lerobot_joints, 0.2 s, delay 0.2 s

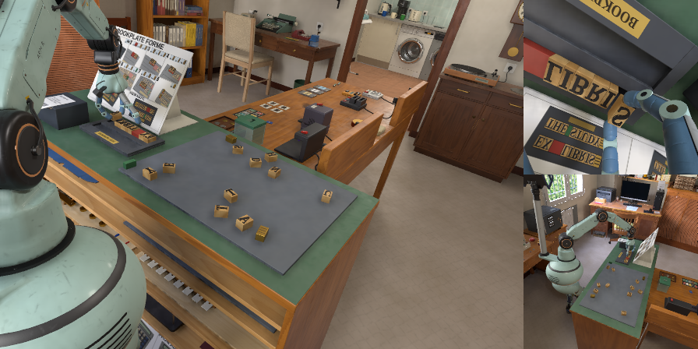R joints 49 47 71 2 51 -49, 393 -502 913, 1 -12 -99, 100 -1 1, 93, tips 0 -111 126, 22 13 147, -23 12 147. Torso joints 276. Base. Camera -586 164 1412, 43 -74 -51, -81 -57 14
{"j1.pos": 49.2, "j2.pos": 47.0, "j3.pos": 71.1, "j4.pos": 1.9, "j5.pos": 51.2, "j6.pos": -48.9, "grip.pos": 65, "thumb_x.pos": 0.0, "thumb_y.pos": -111.4, "thumb_z.pos": 126.2, "index_x.pos": 22.3, "index_y.pos": 12.8, "index_z.pos": 147.1, "middle_x.pos": -23.4, "middle_y.pos": 12.5, "middle_z.pos": 147.3, "t1.pos": 275.8, "forward.pos": 0.0, "left.pos": 0.0, "turn_left.pos": 0.0}

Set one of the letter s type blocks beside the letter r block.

{"j1.pos": 49.0, "j2.pos": 48.1, "j3.pos": 71.5, "j4.pos": 1.9, "j5.pos": 50.0, "j6.pos": -49.2, "grip.pos": 55, "thumb_x.pos": 0.0, "thumb_y.pos": -111.3, "thumb_z.pos": 126.2, "index_x.pos": 15.0, "index_y.pos": 12.5, "index_z.pos": 145.0, "middle_x.pos": -15.3, "middle_y.pos": 11.6, "middle_z.pos": 145.2, "t1.pos": 275.8, "forward.pos": 0.0, "left.pos": 0.0, "turn_left.pos": 0.0}
